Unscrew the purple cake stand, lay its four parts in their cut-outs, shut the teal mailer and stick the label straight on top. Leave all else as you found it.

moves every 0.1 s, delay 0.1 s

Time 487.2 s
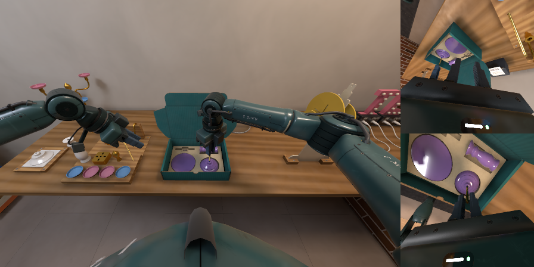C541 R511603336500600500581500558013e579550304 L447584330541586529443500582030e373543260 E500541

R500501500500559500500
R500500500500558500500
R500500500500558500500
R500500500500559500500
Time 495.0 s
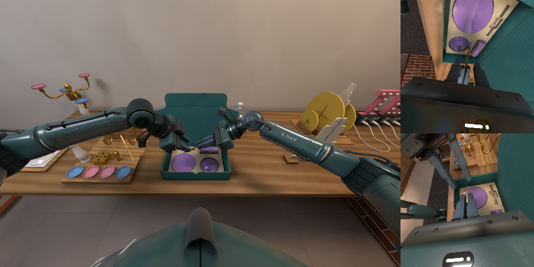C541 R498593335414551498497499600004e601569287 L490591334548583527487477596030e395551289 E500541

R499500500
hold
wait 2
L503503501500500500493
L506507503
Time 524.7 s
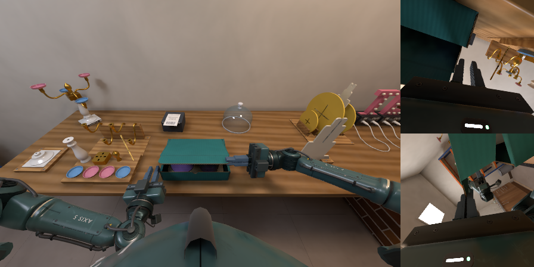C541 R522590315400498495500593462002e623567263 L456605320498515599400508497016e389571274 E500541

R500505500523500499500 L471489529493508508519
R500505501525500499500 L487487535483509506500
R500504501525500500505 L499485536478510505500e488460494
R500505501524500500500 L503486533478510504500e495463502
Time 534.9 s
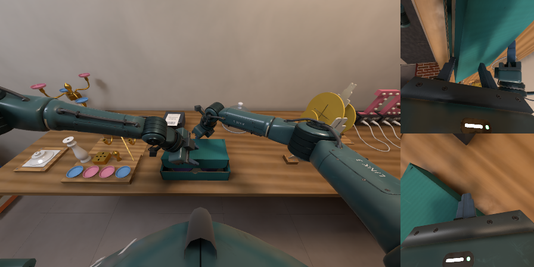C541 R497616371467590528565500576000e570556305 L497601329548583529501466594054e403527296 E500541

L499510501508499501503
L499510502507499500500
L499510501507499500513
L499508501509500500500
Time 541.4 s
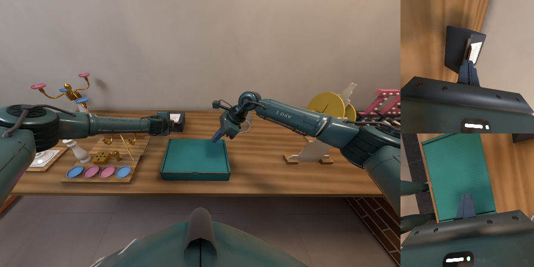C541 R514599348449586500502500600000e597552296 L459607395506552585503415552000e411542300 E500541

L500480493
L502480492
L503481488
L506482482
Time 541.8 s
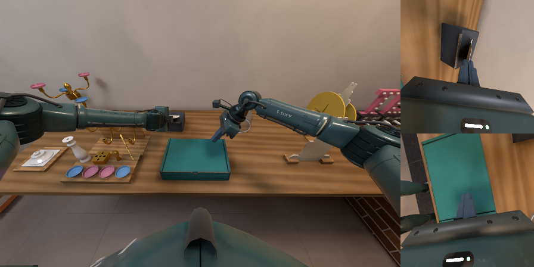C541 R514598348449586500502500600000e597552296 L460598392506552585503415552000e408535299 E500541

L512480473
L517478464
L523480458e498484497
L526484456500499500500
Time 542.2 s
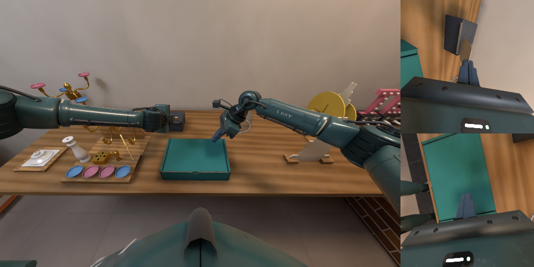C541 R514598348449586500502500600000e597552297 L465589378506552585503415552000e404530296 E500541

L530489456
L533492457499499500500
L534493457500498500500
L533494457e527494512
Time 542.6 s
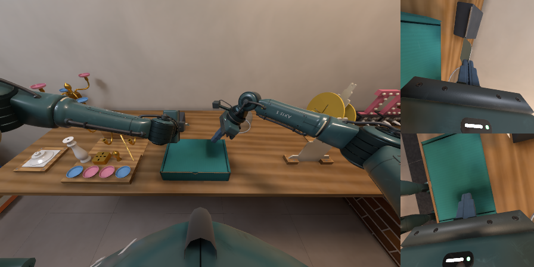C541 R514599348449586500502500600000e597552296 L479584359504553585502415553000e407526298 E500541

L533494457500499500500
L530495461
L523506471499499500500
L513517483
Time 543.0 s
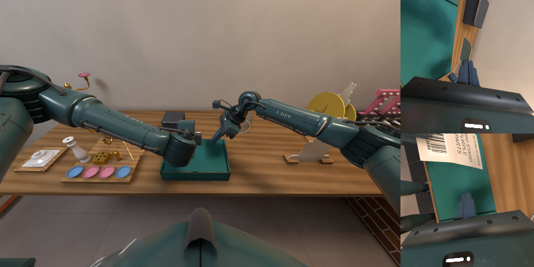C541 R514599348449586500502500600000e597552297 L493582341503552585501415552000e420525303 E500541

L506522492
L502520498
L500512501
L500504500
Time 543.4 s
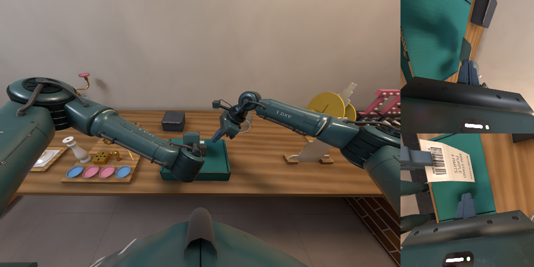C541 R514599348449586501502500600000e597552296 L495591338502553585501415553000e426531306 E500541

hold
hold
hold
L501506502500499500500
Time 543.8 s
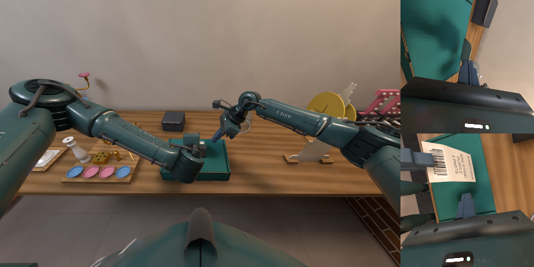C541 R514599348449586501502500600000e597552296 L495591338502553585501415553000e426531306 E500541

R499500501 L502512503500498501500e509506502
R492501503e493497504 L502514502e509505501
R484501505500499500500 L501513500500499500500
R479502505 L500514496
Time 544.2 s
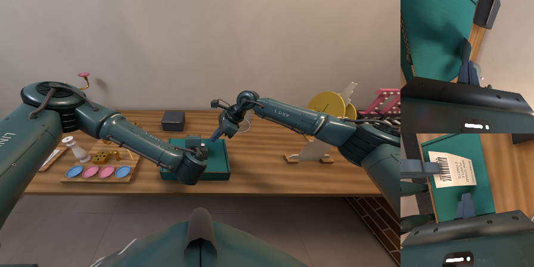C541 R512599349449586500502500600000e596552297 L496596339500553585501415553000e429533306 E500541

R478506505 L500515493
R480507504500499500500 L501513492
R483509503 L500513493
R486511502 L500514494
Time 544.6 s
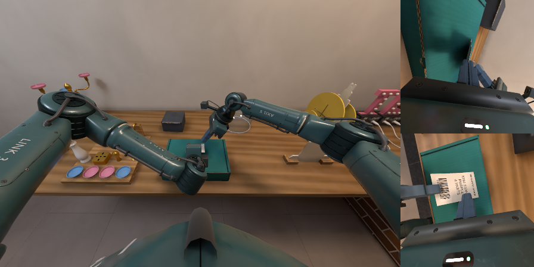C541 R503601351450586499500501600000e588553301 L496602336500553585501415553000e431538307 E500541

R487511500 L500515496
R488511500 L500515497
R489511500 L500512498
R490511500 L500507499
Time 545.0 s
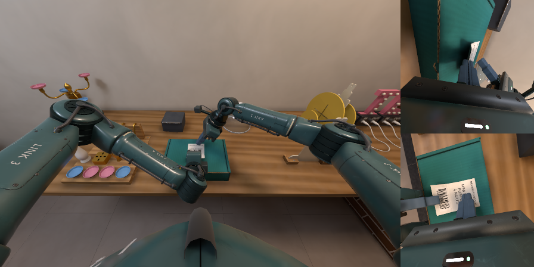C541 R497606351450586499500501600000e582555302 L496608334500553585501415553000e432543307 E500541

R491510500 L500502500
R494506500
hold
hold
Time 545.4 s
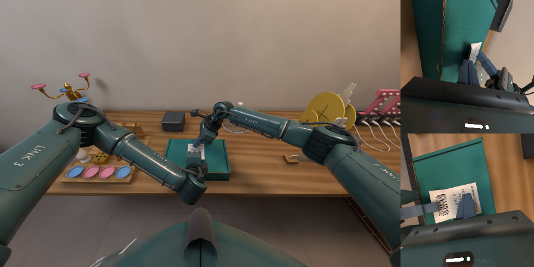C541 R494610351450586499500500600000e579557303 L496609334500553585501415553000e433544307 E500541

hold
R501501500
R500503500
R500504500
R500505500
R500505500
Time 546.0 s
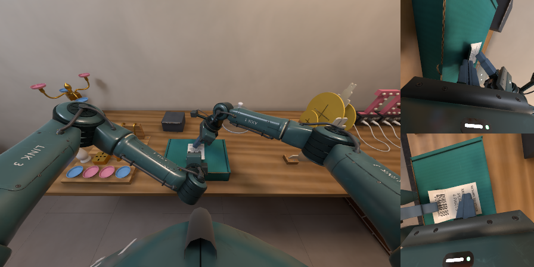C541 R494611351449586500500500600000e579558303 L496609334500553585501415553000e433544307 E500541

R500505500
R500506500
hold
hold
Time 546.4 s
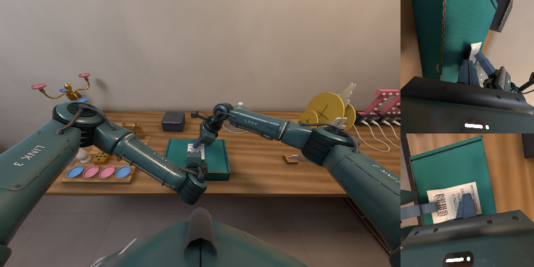C541 R494611351449586500500500600000e579558303 L496609334500553585501415553000e432544307 E500541

hold
hold
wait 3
L500499500500499500510
L500498500
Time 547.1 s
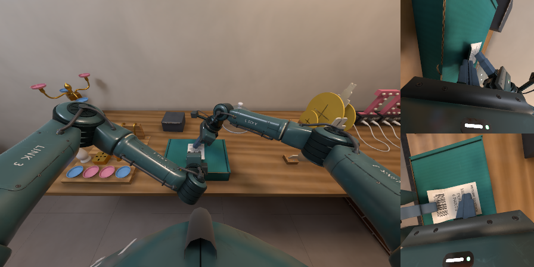C541 R494611351449586500500500600000e579558303 L496609334500553585501415553000e432544307 E500541

L500497500500500500500
L500497499
hold
L500499500
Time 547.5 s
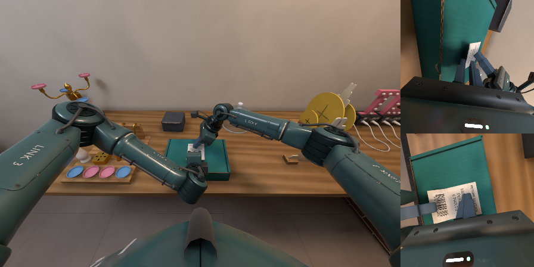C541 R494611351449586500500500600000e579558303 L496608334500553585500415553010e432544307 E500541

L500496496e502494501
L499492490
L497490487498500500500
L493489489496500500540
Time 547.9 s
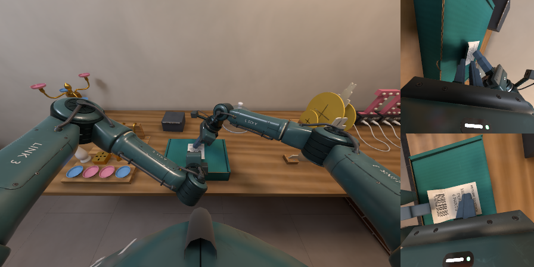C541 R494611351449586500500500600000e579558303 L496606332500553585500415553010e433542307 E500541

L486487495492500500540
R500504499 L481486500488500500540
R500499498 L477486503485500500535
R500494495 L476485504485500500500
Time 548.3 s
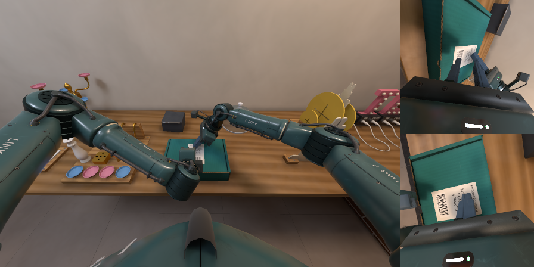C541 R494611351449586500500500600000e579558303 L490600329500562578500422562034e424536305 E500541

R500493487 L476484503485500500500
R500497480 L477484502485500501500
R500503483 L482487502488500500500
R500506490 L486491502491500500500
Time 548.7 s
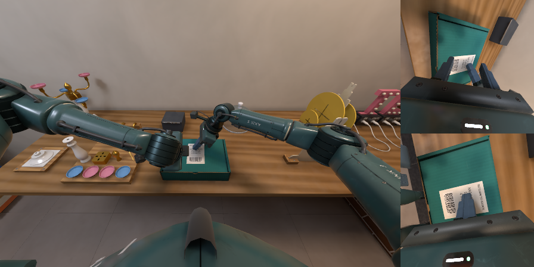C541 R494610346450586500500500600000e583557302 L480594330500579561500439579060e408527298 E500541

R500508496 L492495501495500500500e492492494
R500508499 L498498501
R500505500
hold
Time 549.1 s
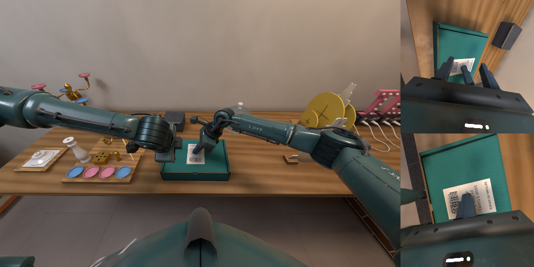C541 R494612343449586500500500600000e584559301 L476591330500584555500445584060e404524295 E500541

hold
R500504500
R500498499
R500493495
R500492484
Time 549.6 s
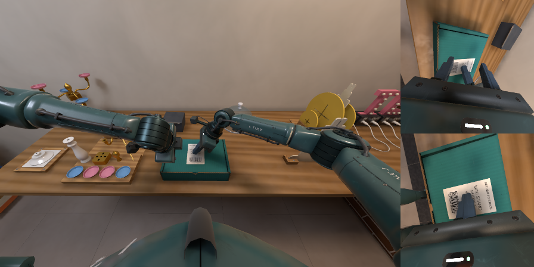C541 R494612343449586500500500600000e584558301 L476591330500584555500445584060e404524295 E500541

R500497475
R500503479
R499507488
R500508496
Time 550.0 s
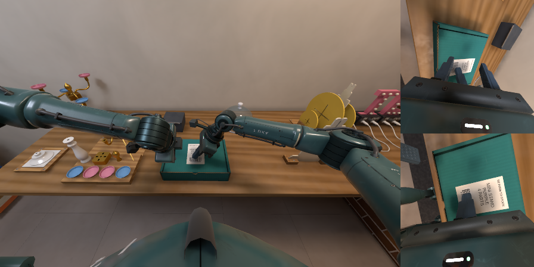C541 R494611335450586500500500600000e588558300 L476591330500584555500445584060e404524295 E500541

R500507499
R500505500
hold
hold
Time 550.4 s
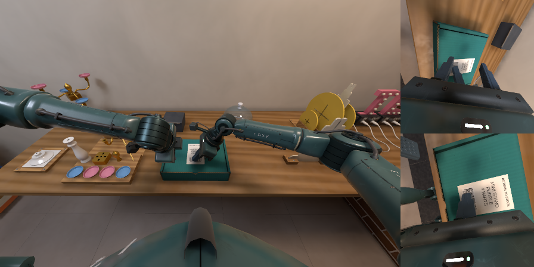C541 R494613334449586500500500600000e588559299 L476591330500584555500445584060e404524296 E500541

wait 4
L499501501
hold
hold
L500500501
hold
R500503500
R500496500
R502486500500501499540
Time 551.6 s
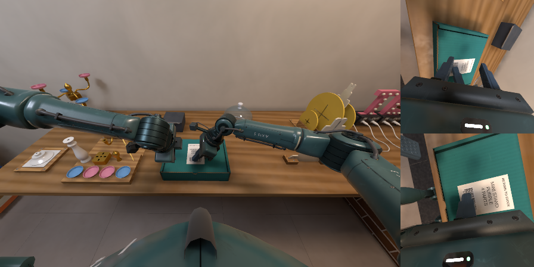C541 R494612334449586500500500600000e588559299 L476591331500584555500445584060e404525295 E500541

R509478500500503500540
R519477500500505500540
R531479500500508500540
R541479500500510500540
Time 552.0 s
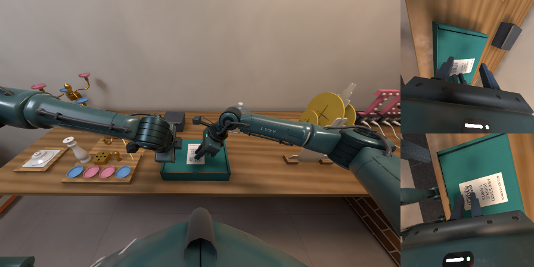C541 R498605334450586502504500600020e593555298 L476591331500584555500445584060e404524295 E500541

R545480499500511500540
R547479499500512499540
R547479500500512499533
R546480500500512500500
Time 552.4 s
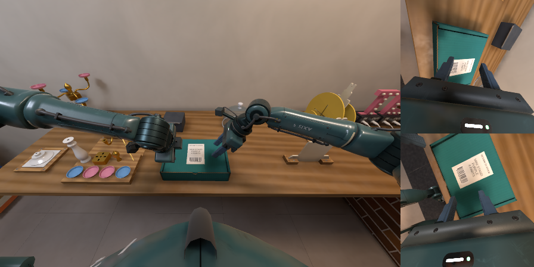C541 R517596333451587511521500598056e609550289 L476591331500584555500445584060e403524295 E500541

R544481499500511500500
R542482499500510500500e523487473
R531486499500508500500
R521491500499506500500
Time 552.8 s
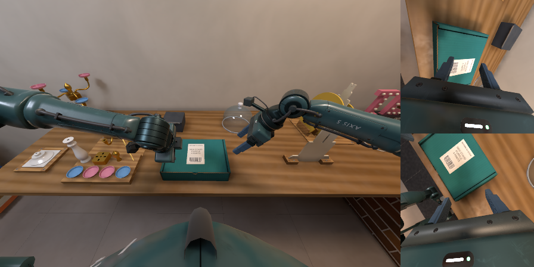C541 R537587333454587519538499593080e621544276 L476591330500584555500445584060e403524295 E500541

R510496500
hold
hold
hold
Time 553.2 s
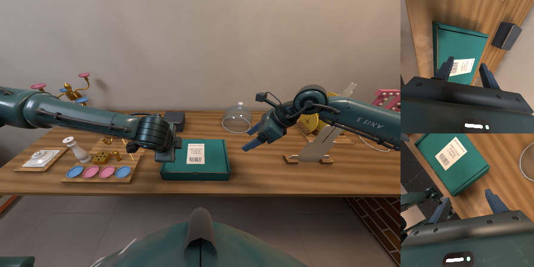C541 R543584333455587521543500590080e624543272 L476591330500584555500445584060e404524295 E500541

hold
hold
hold
hold
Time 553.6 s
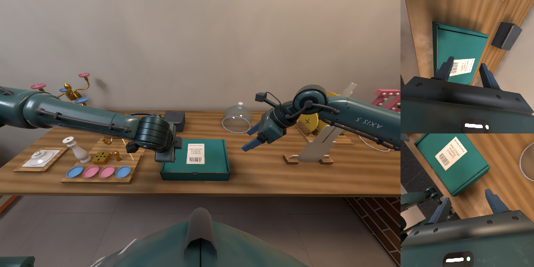C541 R543584333455587521542500591080e624543272 L476591330500584555500445584060e404524295 E500541

hold
hold
hold
hold
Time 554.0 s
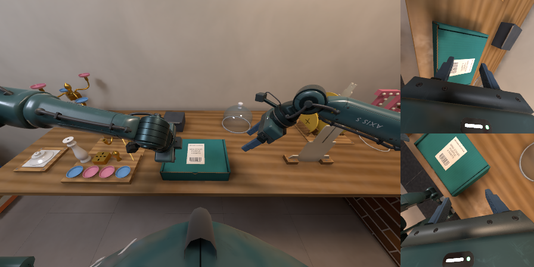C541 R543584333455587521542500591080e624543272 L476591330500584555500445584060e404524295 E500541

done
